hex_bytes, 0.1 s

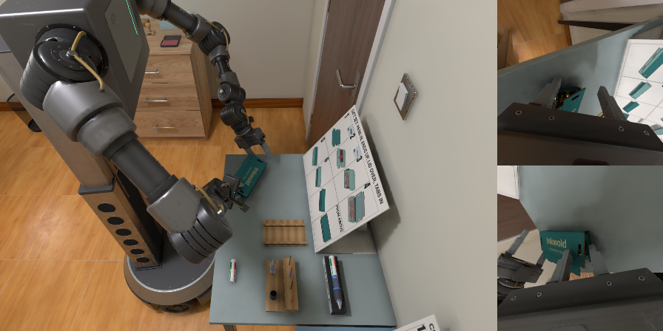R -66 885 654, 31 74 60, -33 67 -66, 33. L 23 884 814, 50 82 -28, 74 -57 -35, 70. Camera 923, -3 75 66, 100 3 0

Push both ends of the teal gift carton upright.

8027FB8058358047FBBA87EB8088068008008005D1
